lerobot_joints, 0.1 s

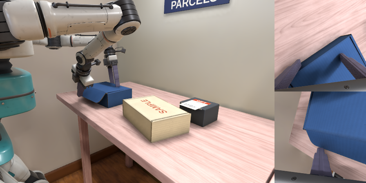R joints 99 15 -117 109 71 -30 105, 393 119 849, 13 58 -80, 7 -81 -58, 0. L joints 85 15 -84 54 95 -83 13, 595 71 875, -2 -24 -97, -41 -88 22, 126. Torso joints 326. Base. Camera -12 -723 1110, 68 68 -27, 71 -71 1
{"right_j1.pos": 98.8, "right_j2.pos": 14.6, "right_j3.pos": -116.9, "right_j4.pos": 109.4, "right_j5.pos": 71.2, "right_j6.pos": -29.6, "right_j7.pos": 104.7, "right_grip.pos": 0, "left_j1.pos": 84.9, "left_j2.pos": 15.2, "left_j3.pos": -84.3, "left_j4.pos": 54.0, "left_j5.pos": 95.0, "left_j6.pos": -83.0, "left_j7.pos": 13.5, "left_grip.pos": 98, "t1.pos": 325.5, "forward.pos": 0.0, "left.pos": 0.0, "turn_left.pos": 0.0}

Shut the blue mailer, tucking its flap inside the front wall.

{"right_j1.pos": 96.4, "right_j2.pos": 13.2, "right_j3.pos": -118.9, "right_j4.pos": 107.2, "right_j5.pos": 69.0, "right_j6.pos": -28.5, "right_j7.pos": 105.6, "right_grip.pos": 0, "left_j1.pos": 84.1, "left_j2.pos": 16.4, "left_j3.pos": -83.9, "left_j4.pos": 55.4, "left_j5.pos": 95.2, "left_j6.pos": -82.3, "left_j7.pos": 13.6, "left_grip.pos": 98, "t1.pos": 326.8, "forward.pos": 0.1, "left.pos": 0.1, "turn_left.pos": 0.0}
